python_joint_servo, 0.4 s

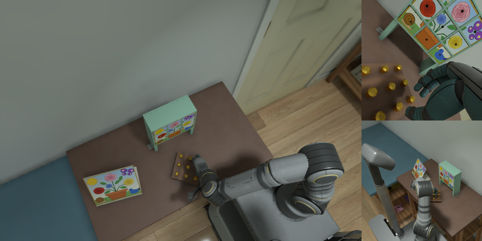R joints -26 15 40 125 111 -60 -58, 329 265 83, 11 -9 -99, 97 -20 13, 26, tips 13 20 104, 20 58 105, 5 59 106. Torso joints 493. Base. Camera 144 461 1098, 35 -20 -91, -46 -89 2
arm.servo_j([-0.453, 0.269, 0.699, 2.189, 1.940, -1.041, -1.017])
arm.gripper.move(0.026)
arm.move_thumb(0.013, 0.020, 0.104)
arm.move_index(0.020, 0.058, 0.105)
arm.move_middle(0.005, 0.059, 0.106)
torso.move(0.493)
base.move(0.000, 0.000, 0.000)

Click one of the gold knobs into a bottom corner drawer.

arm.servo_j([-0.512, 0.477, 0.716, 1.923, 2.210, -1.333, -0.740])
arm.move_thumb(0.012, 0.020, 0.104)
